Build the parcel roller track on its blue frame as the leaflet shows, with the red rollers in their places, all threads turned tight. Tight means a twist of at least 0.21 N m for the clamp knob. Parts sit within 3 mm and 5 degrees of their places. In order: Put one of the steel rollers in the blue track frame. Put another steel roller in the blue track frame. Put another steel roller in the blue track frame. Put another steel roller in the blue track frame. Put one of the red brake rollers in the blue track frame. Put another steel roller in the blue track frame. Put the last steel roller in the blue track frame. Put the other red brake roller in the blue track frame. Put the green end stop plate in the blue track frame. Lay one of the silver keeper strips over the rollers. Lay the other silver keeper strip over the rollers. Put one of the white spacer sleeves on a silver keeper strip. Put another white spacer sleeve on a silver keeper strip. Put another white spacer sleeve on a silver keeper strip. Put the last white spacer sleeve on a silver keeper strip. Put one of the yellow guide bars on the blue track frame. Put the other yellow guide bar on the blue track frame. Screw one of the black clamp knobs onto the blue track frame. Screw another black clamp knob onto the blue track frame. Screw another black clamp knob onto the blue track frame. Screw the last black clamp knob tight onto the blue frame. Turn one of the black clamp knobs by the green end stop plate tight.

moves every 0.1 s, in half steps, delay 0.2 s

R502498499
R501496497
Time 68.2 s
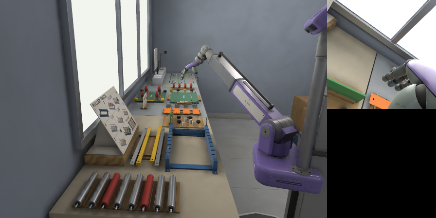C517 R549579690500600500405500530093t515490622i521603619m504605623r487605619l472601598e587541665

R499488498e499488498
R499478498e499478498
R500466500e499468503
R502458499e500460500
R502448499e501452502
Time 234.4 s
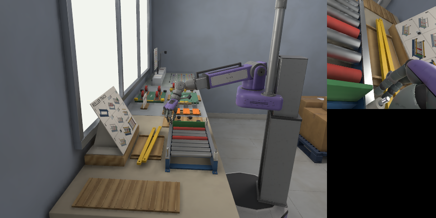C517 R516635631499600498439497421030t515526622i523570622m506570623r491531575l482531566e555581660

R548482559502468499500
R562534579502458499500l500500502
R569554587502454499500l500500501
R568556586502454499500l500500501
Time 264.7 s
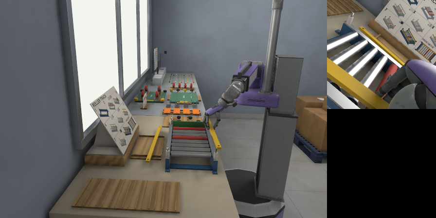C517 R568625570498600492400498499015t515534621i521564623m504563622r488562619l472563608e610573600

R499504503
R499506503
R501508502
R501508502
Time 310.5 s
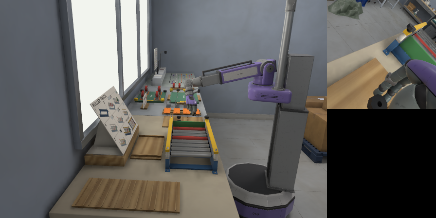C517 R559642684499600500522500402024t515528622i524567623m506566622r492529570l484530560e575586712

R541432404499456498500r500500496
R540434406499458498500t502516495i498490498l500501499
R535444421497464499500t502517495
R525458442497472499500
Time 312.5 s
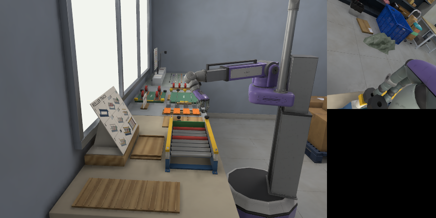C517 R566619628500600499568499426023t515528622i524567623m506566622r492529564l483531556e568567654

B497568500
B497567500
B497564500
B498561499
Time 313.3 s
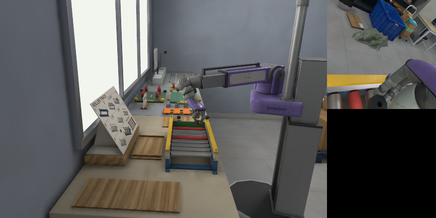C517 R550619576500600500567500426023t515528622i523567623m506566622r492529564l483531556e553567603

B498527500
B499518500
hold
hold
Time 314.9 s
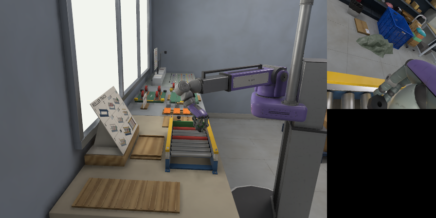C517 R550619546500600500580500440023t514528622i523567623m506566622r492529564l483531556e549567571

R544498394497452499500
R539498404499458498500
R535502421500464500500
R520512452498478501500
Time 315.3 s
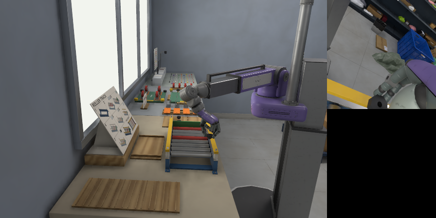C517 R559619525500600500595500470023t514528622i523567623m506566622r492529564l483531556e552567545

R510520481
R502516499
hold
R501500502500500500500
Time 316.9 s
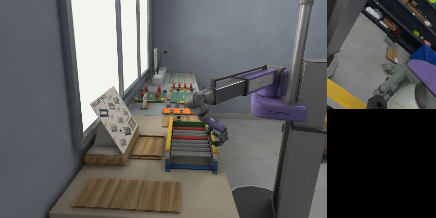C517 R563622513500600500599500487024t514527622i524566623m507566623r492529564l483531556e554570530

R502526499t501507498l500500503
R500522500t502510497i499494498m500497499
R501512502t502512497i499492498m500495499r500500498l500500501
R501504502i499491498l501500500
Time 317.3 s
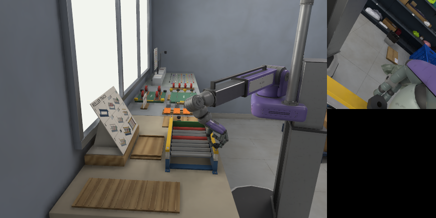C517 R563626513502600500599499487025t515527622i523567623m507567622r492529566l483531558e554573530

Rt501513497l501500499
Rt502515496i499490498m499494498
Rt502516495i498489498r500500498
R501502502500508500500t502517495m499493498
R501502502500544500500
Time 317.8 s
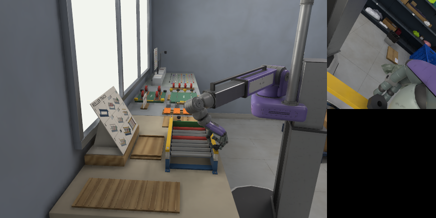C517 R563627513501600500599499487023t515528622i524567623m506566622r492529565l483531557e554575529

R501502504500586500500
R501502504498612501500
R501502504498620501500t502515495m500494498
R503500503498618501500
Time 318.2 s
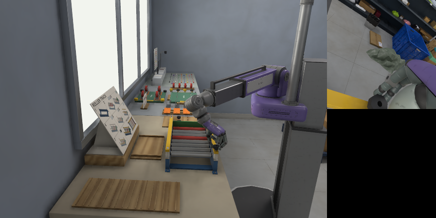C517 R563627513501600500587499450023t514528622i523567623m506566622r492529564l483531557e555575537

R503500503498618501500t503514496i499490498m500495498
R503500503498618501500i499491498
R503500503499618503500t504514496
R505500502501616502500
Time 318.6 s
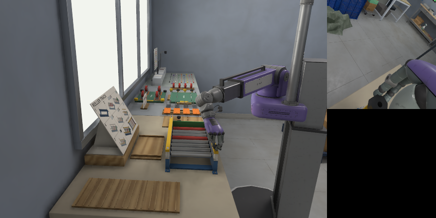C517 R563627513501600499523499403023t513528622i524566623m506566622r492529564l483531557e570574554

R505500502499614503500t504515495
R505500502499608503500
R505500502499604503500t505516495i498489498m500493498
R504498500499590503500i498488497
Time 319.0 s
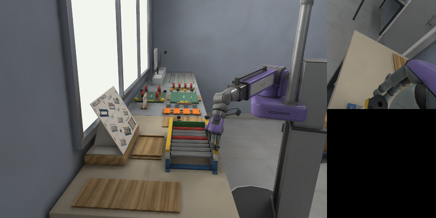C517 R563627514500600499446499416023t513528621i524567623m506566622r492529564l483531557e591574557

R504498499501570502500
R502498499501542502500
R503498501501520502500
hold
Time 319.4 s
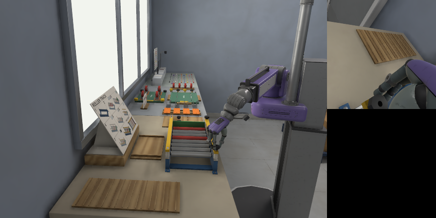C517 R564627514499600499409499458023t514529621i523567623m506567623r492529564l483531557e603574550

hold
hold
R503498501500496500500t502507498i499495499m500496499r500500499
R503498501500492500500t500499500i500501500m500501500r500499500
Rr499500500
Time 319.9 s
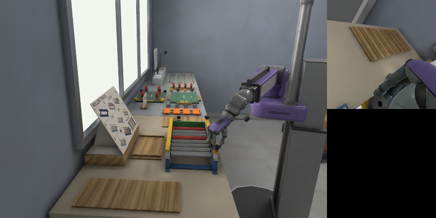C517 R564627514499600499408498462023t514529621i523567623m506567623r492529564l483531557e605574548

Rt500499500m500501500r500501500
Rt500499500i500500499r500501500
R499498496t500498500i500501500m500501500
R485498478501504497500t500495500i500505500m500505500r500500501l500500501
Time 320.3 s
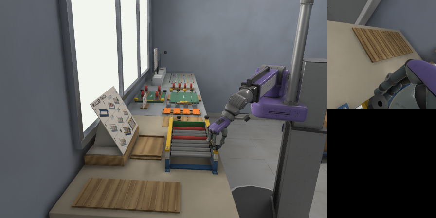C517 R564627514499600499409498459027t514527622i523569623m506568623r492529565l483531557e604574548

R471496457501506497500t501491500i500509500m500510499r499499505l500500506
R460498455502506499500t503492500m500509500r499500506l500500505
R455498472m500505500r499500504l500501509
R451500499t501502499r500501503l500501505
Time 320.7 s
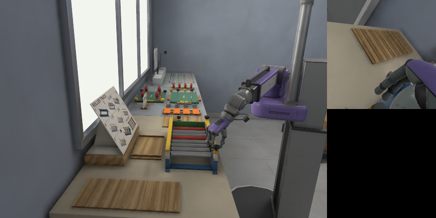C517 R561627509500600500408500460043t512515622i523574623m506573623r492529567l483531558e601573543

R453498522r500501503
R473498542t496503499r500501503l500501502
R497500555t492501500r500501503l500501502
R524502547t490497500r500501503l500501502
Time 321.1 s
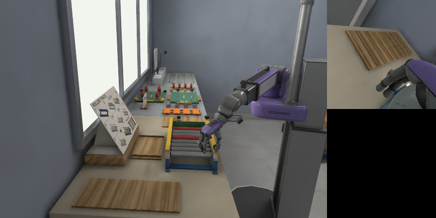C517 R553627507500600500408500462048t522516622i524578623m506578623r492530573l482531565e593573540

R543502529t491491501r500501503l500501502
R548502501t496489502l500500504
R542502482t499489502
R523500466t503492502
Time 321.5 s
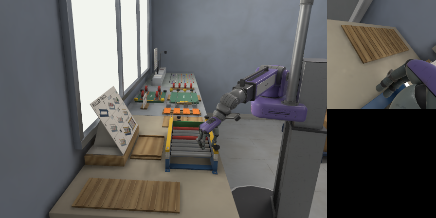C517 R555627515500600500408500462040t512523620i524578623m506578623r492531577l482532567e596573547

R506500459t507497501
R482500462t509500500
R464500473t509504500
R454500496t505507499
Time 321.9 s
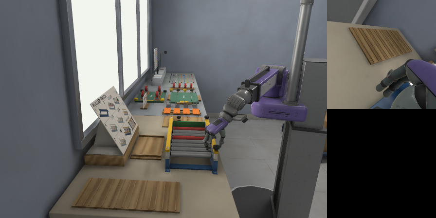C517 R560627509499600501408500462054t508509623i524578623m506578623r492532578l482532570e600573543

R455500521t500508499
R472498545t497508499
R495500555t493505499
R524500547t491499500
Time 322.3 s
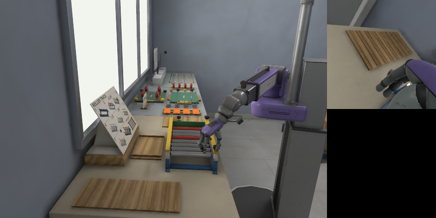C517 R553627507500600500408500462050t523514622i524578623m506578623r492532578l482532571e594574540

R543502529t491493501
R548502501t494489502
R542502480t499487502
R525502465t503488502
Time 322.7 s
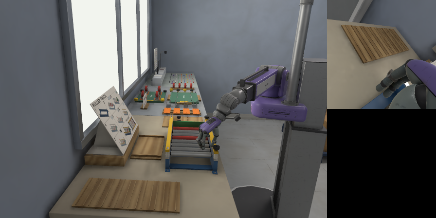C517 R555627515500600500408500462036t513527620i524578623m506578623r492532578l482532571e596573547

R506500459t509493501
R483500461t511498501
R464500471t511503500
R454500496t506506499
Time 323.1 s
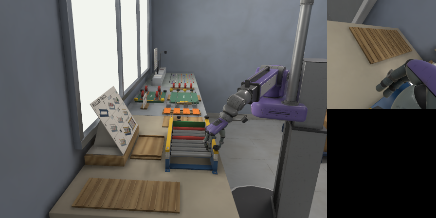C517 R560627509500600501408500461054t507510622i524578623m506578623r492532578l482532571e600574543

R455498521t502507498
R474498544t497507499
R495500555t495505499
R524500547t493500500
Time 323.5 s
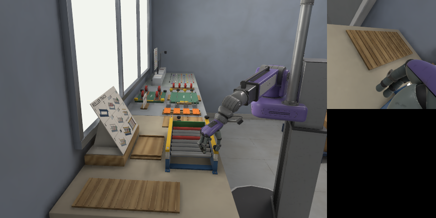C517 R553627507500600500408500462050t524513622i524578623m506578623r492532578l482532571e594574540

R543502529t491493501
R548504503t492488502
R544504481t496484503
R529502464t502483503
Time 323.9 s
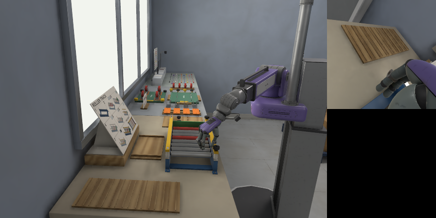C517 R554627515499600500408500462032t516531618i524578623m506578623r492532578l482532571e596573547

R509500456t508489502
R485500459t512497501
R464500473t512503500
R452500497t507508499
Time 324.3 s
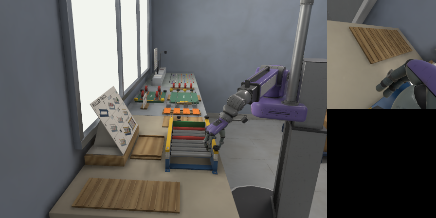C517 R560627509500600501408500461054t507510621i524578623m506578623r492532578l482532571e600574543

R455498521t502508498
R473498542t498507498
R496500553
R524502547t493499500
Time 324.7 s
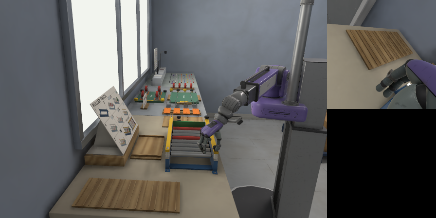C517 R553628507500600500408500462049t524515621i524578623m506578623r492532578l482532571e593574540

R543502529t491495501
R548504503t492490502
R544504481t495484504
R530504467t500479505
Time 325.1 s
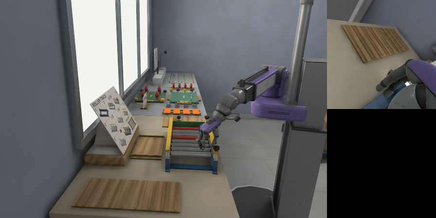C517 R554627514500600500408500462031t517532616i524578623m506578623r492532578l482532571e596574547

R517502460t505473507
R505502462t509471507
R501504468t518471507
R514504474t526475506
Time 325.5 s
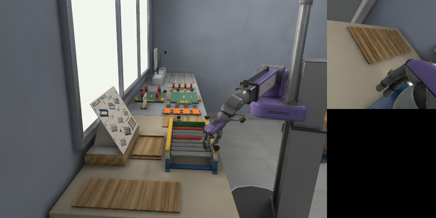C517 R558627510499600501408500461029t497535613i524578623m506578623r492532578l482532571e599574543

R530504482t534478505
R543506518t536480505
R545510552t539477506
R528514552t524483504
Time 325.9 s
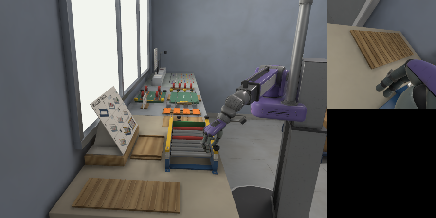C517 R558627506499600502409500459037t488526612i524578623m506578623r492532578l482532571e598573539

R510506528t501501503
Rt491509503
Rt489511502
Rt493508501
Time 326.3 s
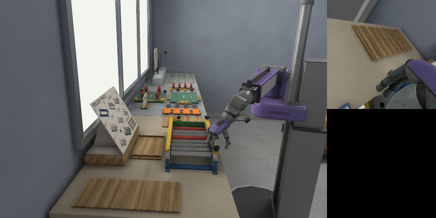C517 R564628513499600500408500461058t526505620i524578623m506578623r492532578l482532571e604575547

Rt497504500
R499498503t499498500i500498500m500498500
R497498503499500498500t499500500i500495500m500495500
R495498504t500502500
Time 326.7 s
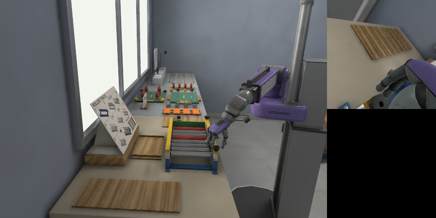C517 R564628513499600500408500462047t515517622i524578623m506578623r492532578l482532571e604575547

Ri500496500m500495500
Rt500504500i500496500m500495500
Rt500503500i500496500m500495500
Rt500504500i500496500m500495500
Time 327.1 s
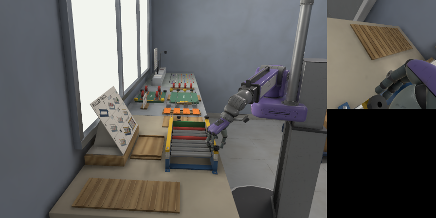C517 R563628514500600500408500462041t515517622i523573623m506573623r492532578l482532571e603574547

Rt500504500i500496500m500495500
Rt500505500i500496500m500495500
Rt500505500i500496500m500495500
Rt500505500i501500500m501500500
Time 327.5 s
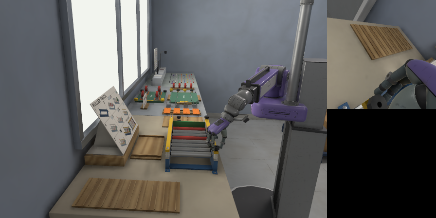C517 R563628514500600500408500462031t515522622i523569623m506567623r492532578l482532571e603574547

Rt500505500i500501500m500501500
Rt500506498i499496499m500495498
R501498502t501516495i498489498m499488496r500499496l501500497
Rt503526490i498483496m499483493l502499496
Rt503528489i498483496m499483493r500499496
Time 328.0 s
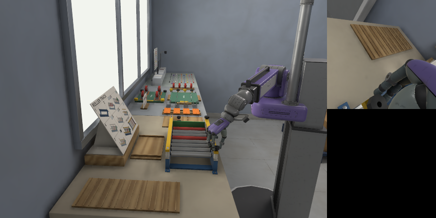C517 R563628514500600500408500462025t515527622i524567623m506566623r492532578l482532570e603574547

R501498502500526500500t503529488r500499496l502499496
R503498501500574500500t502521492i498488497m500488495r500499496l501499496
R503498501500602500500r500499496l501499496
R501498502501602502500t505521492r500499496l501499496
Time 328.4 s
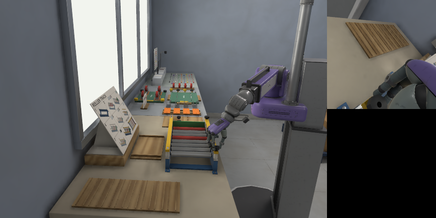C517 R563628514501600500404501473022t514527622i524565623m505563623r492530574l483531565e604574546

R501498502501576502500t507524491i498487496m500486494r500499496l501500497
R501498502502540499500t508528489i498486496m500484493r500499496
Rt509529488i498485496r500499496l500500498
Rt510529488r500499496l500500498
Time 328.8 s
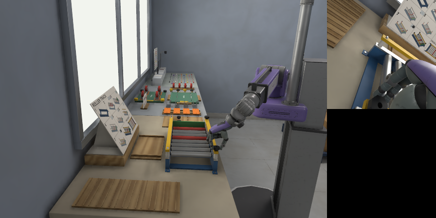C517 R563628514500600499406500533022t511527621i524564623m506564623r492529569l484530560e605575530

Rm498483493r500500496
R500498500500506500500
R500498500500538500500t511529488r499500497l500501499
R501498502500572500500
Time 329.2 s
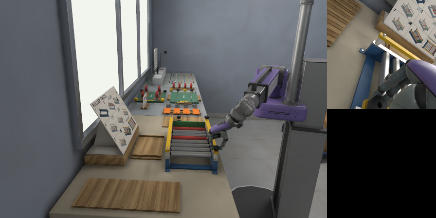C517 R563628514500600500406500535021t511527621i524564623m506564623r492528566l483530558e604575529

R500498500500592500500
R500498500500592500500t512530488m500484493
R500498500500576500500
R500498500502554499500t516530487m500483492r500501498
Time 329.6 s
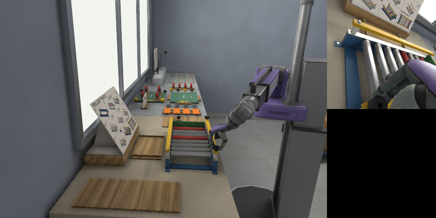C517 R563628514500600499433500574021t509528621i524563623m505564623r492528564l483531556e600575519

R500498500501528497500
R500498500499512498500
Rt519530487r500500499
hold
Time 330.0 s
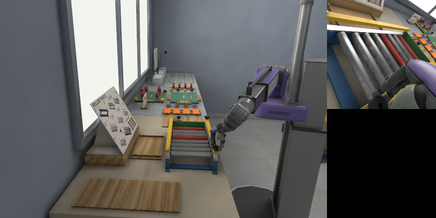C517 R563628514500600500459500591020t507528621i525563623m505564624r492529564l483531556e592575511

Rt521530486i496486495m500482491
R500498500500506500500
R500498500500512500500
R500498500498518501500
R500496500498520501500m498480491
